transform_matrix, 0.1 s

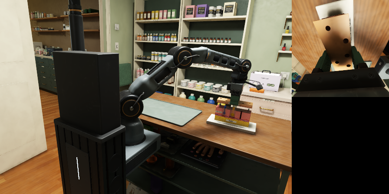R 501 -344 141, 0 -1 -100, -100 -7 0, 56. Base. Camera -559 -492 432, 79 54 -28, 57 -82 3
matrix: 0.068 -0.998 0.000 0.501 -0.998 -0.068 -0.007 -0.344 0.007 0.000 -1.000 0.141; gripper: 0.056
base: 0.000 0.000 0.000

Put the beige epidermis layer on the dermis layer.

matrix: 0.059 -0.998 0.002 0.501 -0.998 -0.059 -0.008 -0.344 0.008 -0.001 -1.000 0.136; gripper: 0.046
